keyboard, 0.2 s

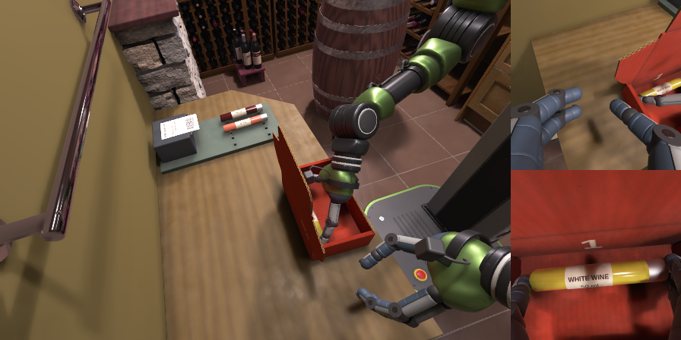R 66 567 303, -48 87 -12, -23 0 97, 126, tips 0 -82 141, 12 82 142, -12 82 141. L 124 419 104, -70 71 10, 21 6 98, 32, tips 0 25 146, 12 -24 147, -12 -24 146. Base. Camera 1410, -10 78 61, 99 12 0

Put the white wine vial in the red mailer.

L> x1
